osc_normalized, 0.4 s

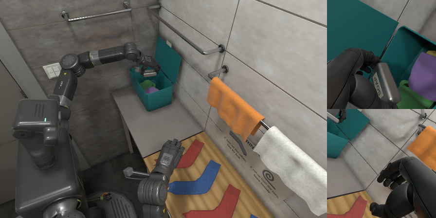R 454 -121 1084, 42 38 -83, 62 55 56, 41, tips 14 19 124, 21 75 125, 4 75 125, -12 75 121, -28 77 109. L 605 438 1066, 5 35 -94, -98 20 3, 80, tips 15 0 125, 21 -95 126, 4 -96 125, -12 -95 122, -27 -91 109. Base. Camera 258 -457 1755, 31 61 -73, 90 -44 0

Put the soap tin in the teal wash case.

[0.000, 0.000, 0.000, 0.000, 0.000, 0.000, 0.15, 0.000, 0.000, 0.000, 0.000, 0.000, 0.000, 0.000, 0.000, 0.000, 0.000, 0.000, 0.000, 0.000, 0.000, 0.000, 0.038, 0.325, -0.128, -0.044, 0.029, 0.227, -0.36, 0.000, 0.000, 0.000, 0.000, 0.000, 0.000, 0.000, 0.000, 0.000, 0.000, 0.000, 0.000, 0.000, 0.000, 0.000, 0.000, 0.000, 0.000]
